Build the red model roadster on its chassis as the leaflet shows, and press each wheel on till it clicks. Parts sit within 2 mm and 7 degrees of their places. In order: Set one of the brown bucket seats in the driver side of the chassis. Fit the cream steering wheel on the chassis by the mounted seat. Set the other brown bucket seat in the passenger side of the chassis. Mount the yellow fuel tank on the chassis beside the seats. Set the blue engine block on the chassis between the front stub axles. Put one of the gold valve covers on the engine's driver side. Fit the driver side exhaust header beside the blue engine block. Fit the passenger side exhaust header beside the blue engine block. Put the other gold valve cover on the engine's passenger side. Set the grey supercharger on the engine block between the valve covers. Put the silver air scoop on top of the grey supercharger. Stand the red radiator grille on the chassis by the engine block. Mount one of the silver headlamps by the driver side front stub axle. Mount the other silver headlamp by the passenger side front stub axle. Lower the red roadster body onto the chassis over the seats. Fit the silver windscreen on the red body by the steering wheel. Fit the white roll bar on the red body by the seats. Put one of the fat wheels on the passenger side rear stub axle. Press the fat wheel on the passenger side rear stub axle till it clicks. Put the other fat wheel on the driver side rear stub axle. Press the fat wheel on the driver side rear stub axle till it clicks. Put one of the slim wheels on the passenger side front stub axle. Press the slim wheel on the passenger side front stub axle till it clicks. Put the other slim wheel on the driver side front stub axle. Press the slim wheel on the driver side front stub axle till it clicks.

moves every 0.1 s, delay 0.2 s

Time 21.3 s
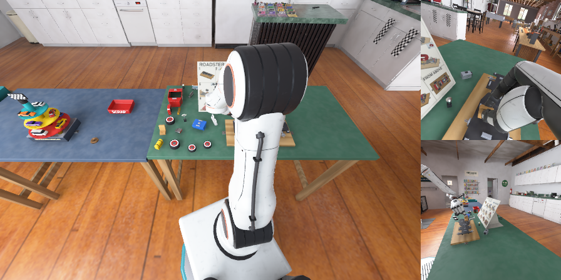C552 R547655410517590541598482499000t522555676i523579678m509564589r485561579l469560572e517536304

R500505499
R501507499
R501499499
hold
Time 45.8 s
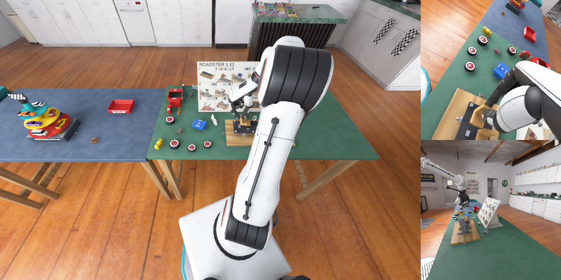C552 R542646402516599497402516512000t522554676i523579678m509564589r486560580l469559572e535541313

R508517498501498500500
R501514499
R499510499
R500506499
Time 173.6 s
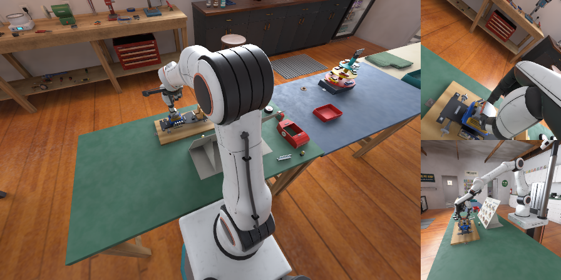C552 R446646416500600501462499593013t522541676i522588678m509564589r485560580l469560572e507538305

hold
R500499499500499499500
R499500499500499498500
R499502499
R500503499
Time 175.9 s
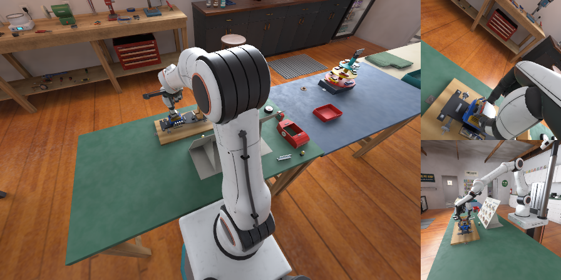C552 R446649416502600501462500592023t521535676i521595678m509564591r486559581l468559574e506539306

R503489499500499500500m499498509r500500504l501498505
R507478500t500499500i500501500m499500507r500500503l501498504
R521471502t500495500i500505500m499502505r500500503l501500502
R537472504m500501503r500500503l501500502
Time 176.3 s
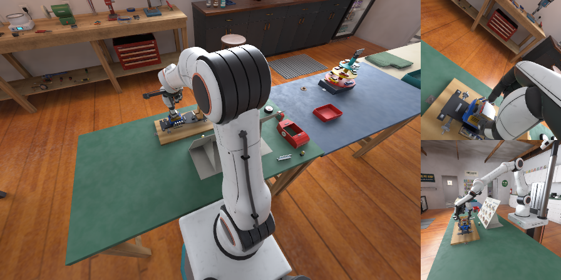C552 R447644416502600501461500592027t521533676i521601678m509561603r486557589l469555582e507538304

R550477505i500503500r500500503
R557481506l500500501
R560485507
R562487507r500500501
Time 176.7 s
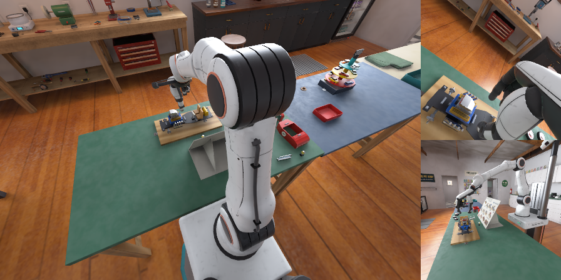C552 R464635418502600501461500592034t521528676i521605678m509562605r486557593l470555584e515535298

R563491506
R562493506
R562495507
R563497507500499500500
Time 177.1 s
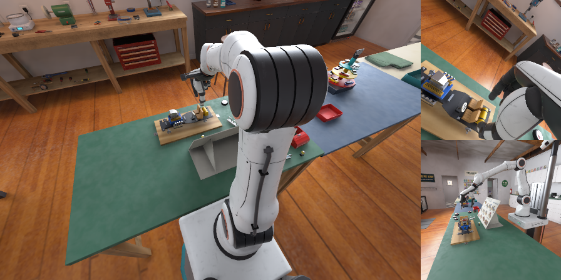C552 R490630421501600501461500592035t521528676i521605678m509562605r486557594l470556585e520534295

R562499507
R562501507
R561502507
R562504506
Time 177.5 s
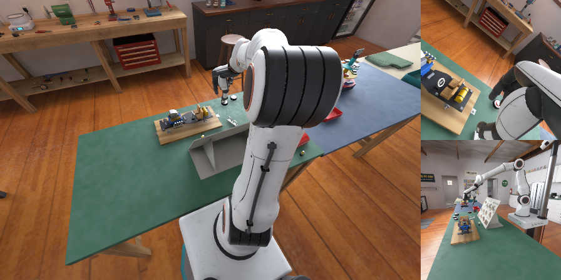C552 R517629425500600501460499591035t521528676i521605678m509562605r486557594l470556585e526535299

R561506506
R561508506
R561509507500500499500
R561511507
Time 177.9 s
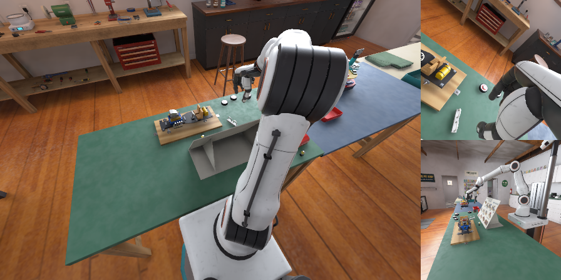C552 R544632428501600500460500591035t521528676i521605678m509562605r486557594l470556585e534538306

R560514506
R559516506500500500500
R557519506
R557522506
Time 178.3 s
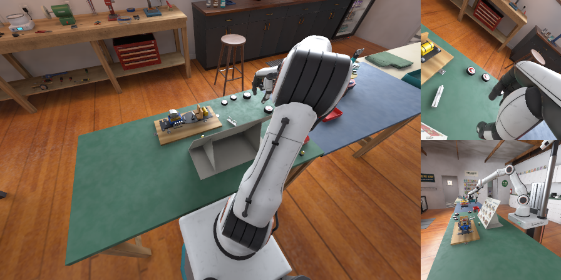C552 R571637431500600500459500591035t521528676i521605678m509562605r486557594l470556585e545545316

R554526505
R551529505501500499500
R541530504
R531529503
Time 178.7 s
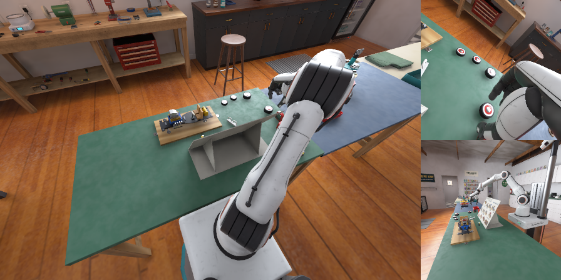C552 R598650434500600500459500591035t521528676i521605678m509562605r486557594l470556585e559558325

R517524501
R508518500
R502509500
hold
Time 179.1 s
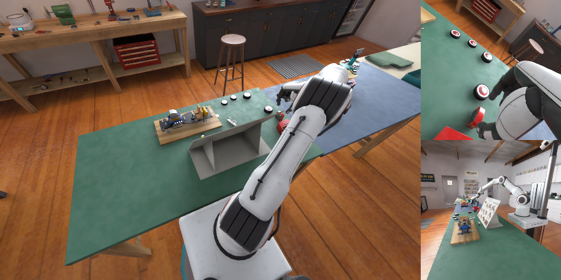C552 R607660435500600500459500591035t521528676i521605678m509562605r486557594l470556585e566566329

hold
hold
hold
hold
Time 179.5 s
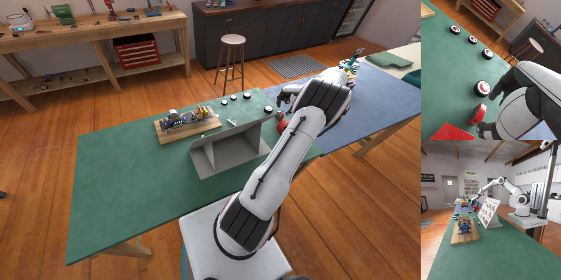C552 R608662435501600500459500591035t521528676i521605678m509562605r486557594l470556585e566566329

R498499499
R497499499
R498498499500499500500
hold
hold
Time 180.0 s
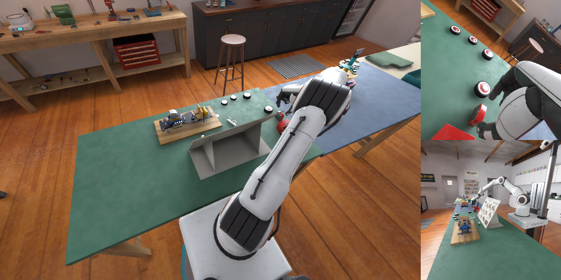C552 R607662435501600500459500591035t521528676i521605678m509562605r486557594l470556585e565566329

hold
R499507500500501500500
R499515501
R499521500
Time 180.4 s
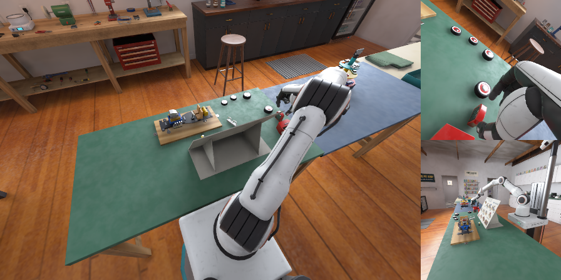C552 R607662435501600500458500591035t521528676i521605678m509562605r486557594l470556585e566566329

R499519499t500502500i500498500
R499513498t500505500i500495500
R499505499
Rt500504500i500495500
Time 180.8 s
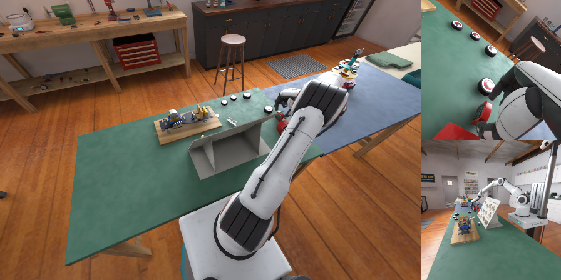C552 R607671436500600500459500591032t521530676i521604678m509562605r486557594l470556585e567569331

Rt500501500i500497500
Rt501508499i501491499m500500497r500501497l501500498
R500500499t502515497i502485497m500499495r500500496l501501496
Rt502517496i502483496r500500496
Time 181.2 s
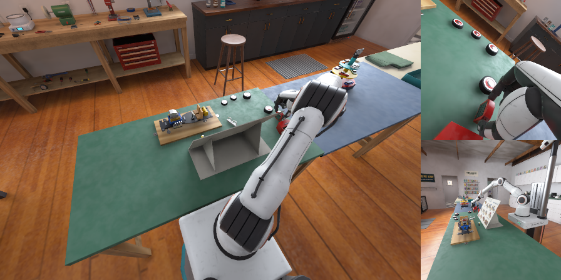C552 R607671436501600500459500591029t521532676i522601678m509562605r486557593l470556584e567569331

Rt501518496i502482496m500500495r500500496l501501496
R499497499m500500495r500500496l501501497
R498484498r500501496l501501497
R495469498m500500496r500501496l500501497
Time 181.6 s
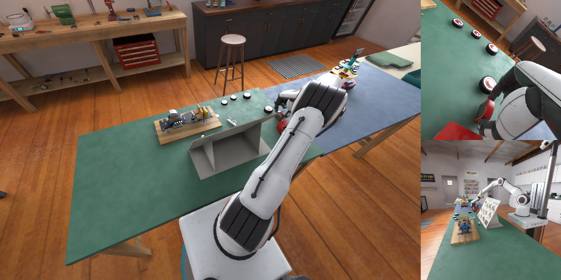C552 R607671436501600500459500591027t521533676i522600678m509562598r486557587l470557579e567569331

R490452498m500500496r500501496l500500497
R484443497m500500496r499501496l500501497
R479439496m500501496r499501496l500501497
R475439496
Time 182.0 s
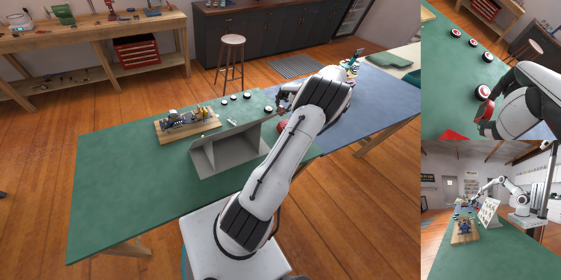C552 R603653435501600501459500591027t521533676i522600678m509562593r486558583l470558575e562561327

R472441496m500502498r500502498l500501498
R469442495
R466444494499501501500
R463446494
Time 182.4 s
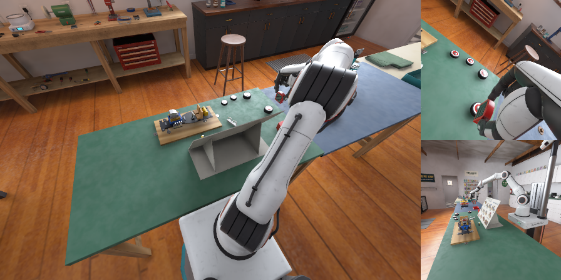C552 R592628433501600501459500591028t521533676i522600678m509564590r486560580l469560572e553550319

R460448494
R458451493
R454453492
R452456492
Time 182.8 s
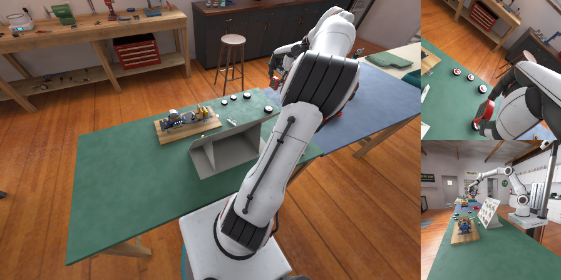C552 R575606431501600500460500592028t521533676i522600678m509564589r486560580l469560572e543542312

R448460492500500500500
R447464492
R444469491
R442473490
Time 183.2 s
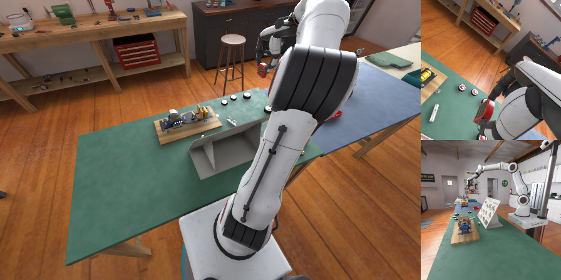C552 R553589428501600501460500592028t521533676i522600678m509564589r486560580l469560572e534537303

R440479490
R439484490
R438490491
R437495490
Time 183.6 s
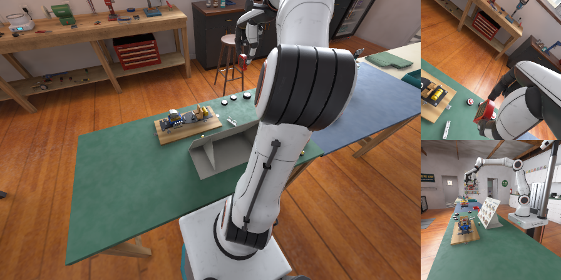C552 R527580424501600501461500592028t521533676i522600678m509564589r486560580l469560572e526534295

R438501490500501501500
R438507490
R440513490
R441519490
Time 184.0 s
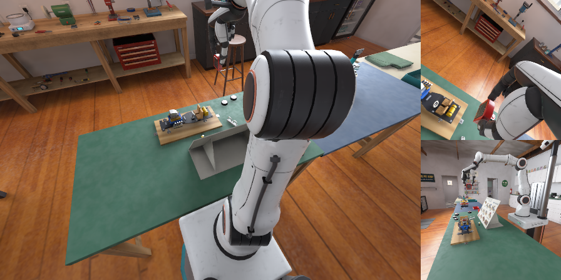C552 R500580420501600500462500592028t521533676i522600678m509564589r486560580l469560572e522533290

R442524491
R445529492
R449535492
R451539492
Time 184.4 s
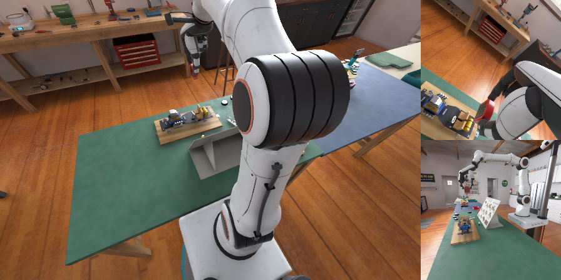C552 R474590417501600500462500592028t521533676i522600678m509564589r486560580l469560572e519532289

R455542492
R458546493
R462549494
R465551494
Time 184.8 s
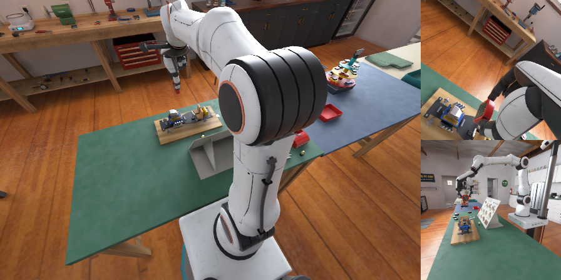C552 R452611413501600500461500592028t521533676i522600678m509564589r486560580l469560572e514533292

R469554495
R474555495
R481550496500501501500t502518496m500500499r499501499
R487544497
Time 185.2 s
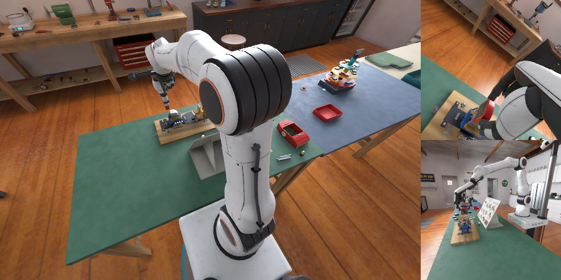C552 R439632411501600500461500592028t521533676i522600678m509564589r486560580l469560572e508536299

R493537499
R497530500
R501522500
R502515500
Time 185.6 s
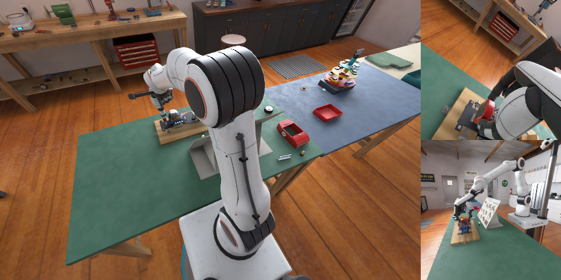C552 R434649411500600500462500592028t522533676i522600678m509564589r485561579l469560572e503539305

R502509500501500500500
R502506499
R501502499
R501500500
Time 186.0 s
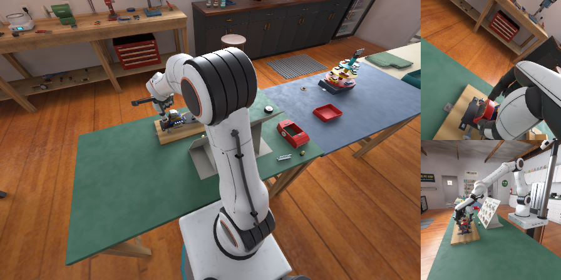C552 R434654411500600500462500592028t522533676i522600678m509564589r485561579l469560572e502540307

R501499500
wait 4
R503499500
hold
hold
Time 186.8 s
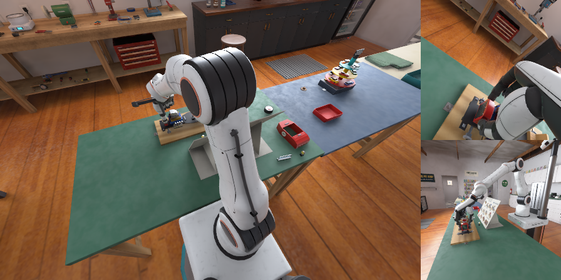C552 R434654411500600501462500592028t522533676i522600678m509564589r485561579l469560572e502540307

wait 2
R500499499
R500500499
R501502499
R501503499
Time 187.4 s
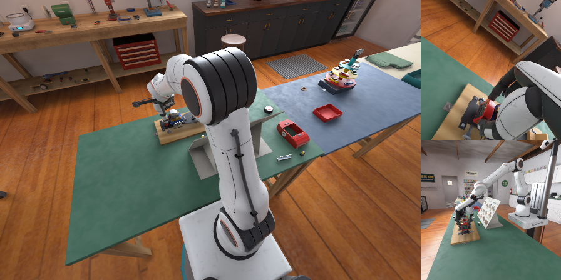C552 R435654411500600501462500592028t522533676i522600678m509564589r485561579l469560572e501540307

R501503499
R501503499
R501504499
R501504499
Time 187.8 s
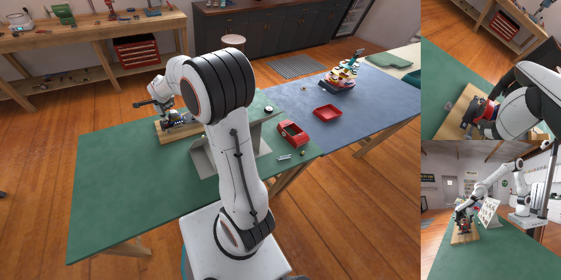C552 R435656411500600501462500592028t522533676i522600678m509564589r485561579l469560572e501540307

R501503500
R501503499
hold
R501499500
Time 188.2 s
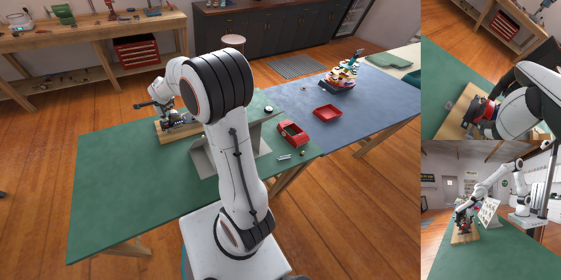C552 R434657411500600501462499592028t521533676i522600678m509564589r485561579l469560572e501541308

R501499499
hold
hold
hold
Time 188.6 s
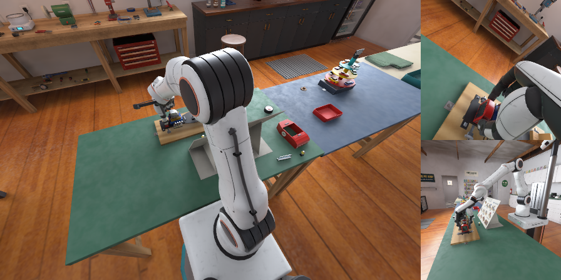C552 R434657411500600501462500592028t521533676i522600678m509564589r485561579l469560572e501541308

hold
R501499499t502514498i501486497
Rt501505499i501495499
Rt500499500i500501500
Rt500499500
Rt500498500i500501500
Rt500498500i500502500
Rt500498500
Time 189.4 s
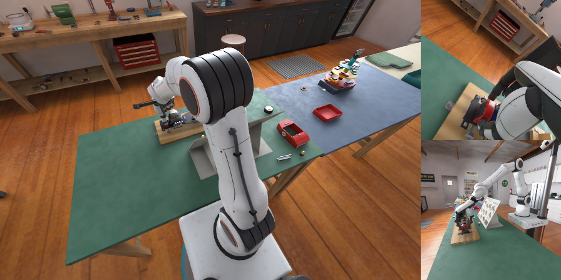C552 R434657411500600501462500592031t521531676i522602678m509564589r485561579l469560572e501541308

hold
R502496499i500501500m500498507r500499502l500500503
R502484499t500499500m500497510r500497509l501497507
R503470499500502501500t500503500i500497500m500499515r501497514l501496512
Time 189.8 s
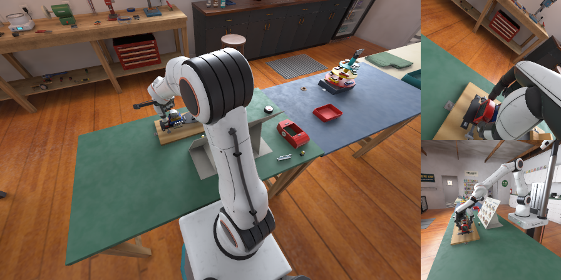C552 R435656411500600500462500592033t521529676i522604678m509562593r485560581l468560574e501541308

R509456499498507502500t500505500i500495500r500498511
R517448497495513503500i500495500l501499505
R524444496493518504500t500504500i500496500
R530444495492521504500t500501500
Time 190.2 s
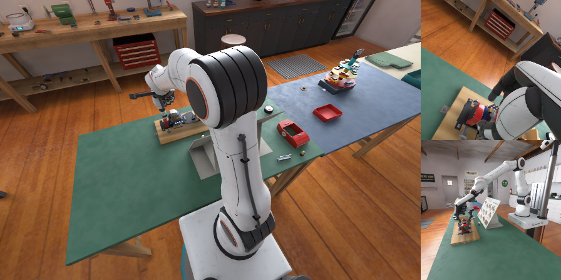C552 R438640410497600498472501596027t521533676i522600678m509562605r486557593l469556584e506537301

R535446493492523504500t501507499i501492498m500500497r500500497l500500498
R538448492491525504500t500499500i500499500m500500501r500500501l501500500
R542450491491527504500t500505499i500494499m500500499r500500499l500500499
R546453490491529504500t499497501i499503501m500500502r500500502l500500501
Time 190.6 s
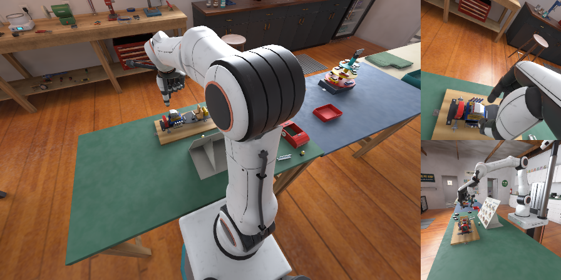C552 R452617407486598489506512599020t522537676i522595677m509562603r486557592l470556583e513533292

R549457489491531505500t499499501l500500501
R551461488491533505500
R554465487490534505500
R556468486491534505500
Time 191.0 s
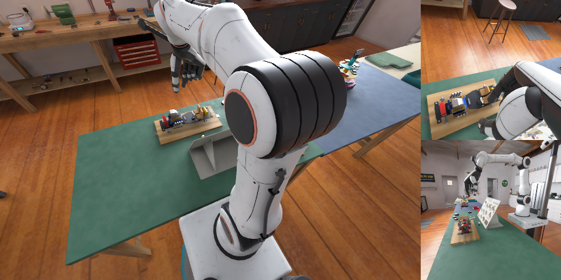C552 R474596402469594488553527580023t521535677i522597678m509562605r486557594l469556585e518532284

R557473486491535504500
R558477485491536504500
R557482485491536504500
R557486485492536503500
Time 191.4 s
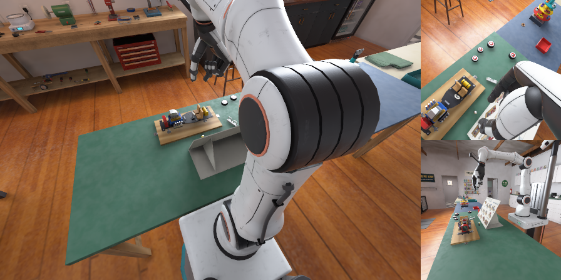C552 R498584396456590498582541539023t521535677i522597678m509562605r486557594l470556585e521531280

R557490484492537503500
R556494484492537503500
R556498484492536503500
R555502485492536502500
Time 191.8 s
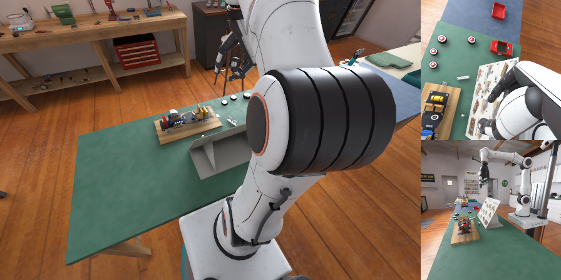C552 R522580390453587515586549486023t521535677i522597678m509562605r486557594l470556585e522531279

R554506485492536502500
R553510485491536501500
R553514485491537501500
R552517486491537501500
